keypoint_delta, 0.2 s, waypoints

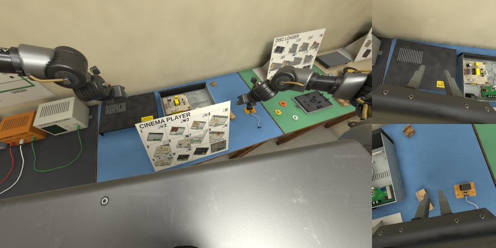R 330 598 471, -9 91 40, 98 0 22, 22. L -322 467 409, -9 82 56, 99 0 16, 46. Base. Camera 701, 0 88 48, 100 0 0

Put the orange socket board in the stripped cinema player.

R590532480494481534495482532 L501499500499501499499501499 B500500500
